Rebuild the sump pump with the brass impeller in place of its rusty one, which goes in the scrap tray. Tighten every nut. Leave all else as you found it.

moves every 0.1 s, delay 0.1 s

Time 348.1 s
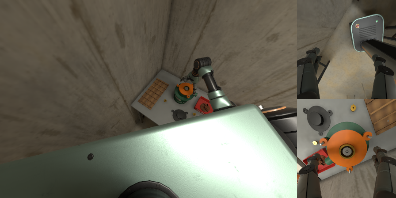C564 R579666355500600499455501590126t500426646i512572647m488572647e593615278 L432704224500600500600500494126t500575646i512426647m488426647e440597162

R481487469500502500500t500512500i500489500m500489500
R476486461500502500500t500509499i500490499m500490499
R472489452500502500500t500507500i500489500m500489500
R472497448500502500500t500506500i500489500m500489500
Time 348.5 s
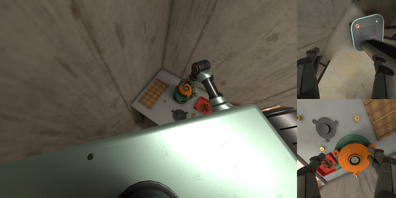C564 R570661341501600500458501591100t500440645i512557647m488557647e595617267 L432704224500600500600500494126t500575646i512426647m488426647e440597162

R476511448500503500500t500506500i500488500m500488500
R482525451500503500500t500507500i500496500m500496500
R491538459t500507500i500496500m500496500
R500547465500502500500t500508500i500497500m500497500
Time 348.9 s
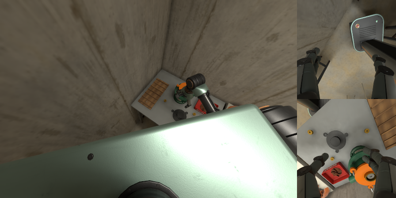C564 R562670321501600500461500592083t500448646i512548647m488548647e591621248 L432704224500600500600500494126t500575646i512426647m488426647e440597162

R509552474500503500500t500507501i500490500m500490500
R515553481500503500500t500499500i500498500m500498500
R517548487500502501500t500501500i500498500m500498500
R517542491500502501500i500503500m500503500
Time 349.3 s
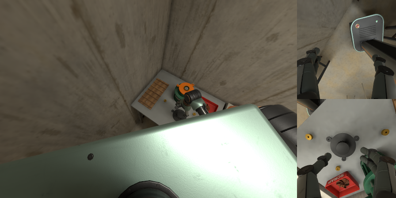C564 R567691313501600500464500593074t500451646i512543647m488543647e590620238 L432704224500600500600500494126t500575646i512426647m488426647e440597162

R514531494
R510520496
R505510498
hold
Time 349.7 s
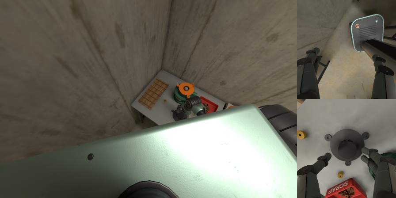C564 R572701310500600500466500594075t500453646i512545647m488545647e591620237 L432704224500600500600500494126t500575646i512426647m488426647e440597162

hold
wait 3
R500500501
hold
hold
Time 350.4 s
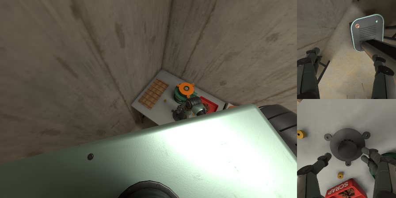C564 R572701311500600500465500594075t500453646i512545647m488545647e591620237 L432704224500600500600500494126t500575646i512426647m488426647e440597162

hold
R497507501
R496515502
R496520502
R499519501
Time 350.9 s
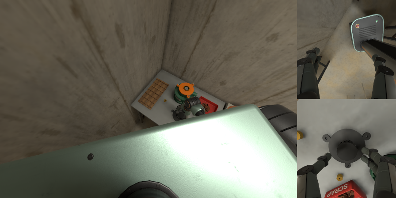C564 R571705311500600500465500594075t500453646i512545647m488545647e587622239 L432704224500600500600500494126t500575646i512426647m488426647e440597162

R500512500
R500504500
hold
hold
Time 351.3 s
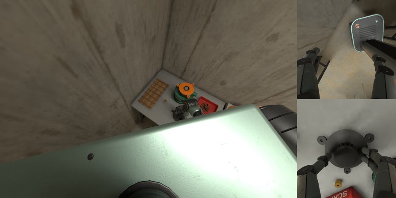C564 R571709311500600500465500594075t500453646i512545647m488545647e586622239 L432704224500600500600500494126t500575646i512426647m488426647e440597162

Rt500504500i500496500m500496500
Rt500512500i500488500m500488500
hold
Rt500511500i500489500m500488500
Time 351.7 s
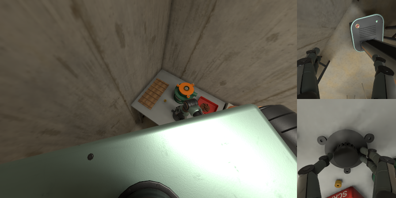C564 R571709311500600500465500594062t500460646i512539647m488539647e586622239 L432704224500600500600500494126t500575646i512426647m488426647e440597162

Rt500504499i500497499m500497499
Rt500521495i500485497m500485497
Rt500537485i500472491m500472491
Rt500545478i500464487m500464487
R500498500t500543479
